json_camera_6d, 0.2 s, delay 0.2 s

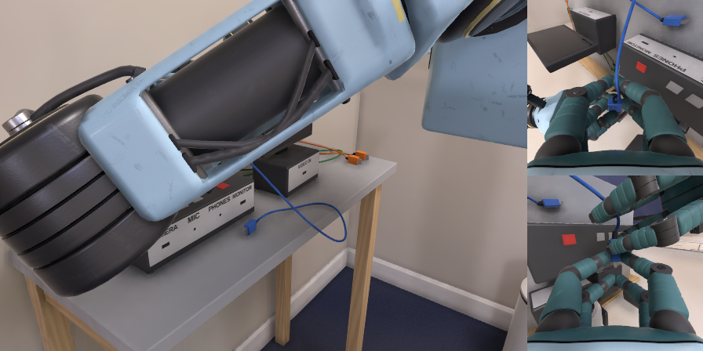R -118 -73 773, -32 90 -31, -43 -43 -79, 8, tips 19 -12 130, 19 12 131, -19 6 130, -19 -6 130. L -77 -54 745, 8 26 96, -42 89 -21, 0, tips 19 3 131, 19 -6 133, -19 -15 131, -19 15 131. Base. Camera 417, 0 -92 -40
{"right": {"position": [-0.118, -0.073, 0.773], "rotation": [0.842, 0.119, -0.526, -0.435, -0.427, -0.793], "gripper": 0.008, "thumb": [0.019, -0.012, 0.130], "index": [0.019, 0.012, 0.131], "middle": [-0.019, 0.006, 0.130], "ring": [-0.019, -0.006, 0.130]}, "left": {"position": [-0.077, -0.054, 0.745], "rotation": [0.906, 0.383, -0.179, -0.415, 0.886, -0.206], "gripper": 0.000, "thumb": [0.019, 0.003, 0.131], "index": [0.019, -0.006, 0.133], "middle": [-0.019, -0.015, 0.131], "ring": [-0.019, 0.015, 0.131]}, "base": [0.000, 0.000, 0.000]}

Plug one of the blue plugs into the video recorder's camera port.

{"right": {"position": [-0.118, -0.073, 0.773], "rotation": [0.842, 0.120, -0.525, -0.434, -0.427, -0.793], "gripper": 0.026, "thumb": [0.019, -0.020, 0.131], "index": [0.019, 0.021, 0.131], "middle": [-0.019, 0.019, 0.130], "ring": [-0.019, -0.019, 0.131]}, "left": {"position": [-0.077, -0.054, 0.745], "rotation": [0.906, 0.383, -0.179, -0.415, 0.886, -0.206], "gripper": 0.000, "thumb": [0.019, -0.025, 0.111], "index": [0.019, 0.036, 0.098], "middle": [-0.019, 0.025, 0.104], "ring": [-0.019, -0.025, 0.104]}, "base": [0.000, 0.000, 0.001]}
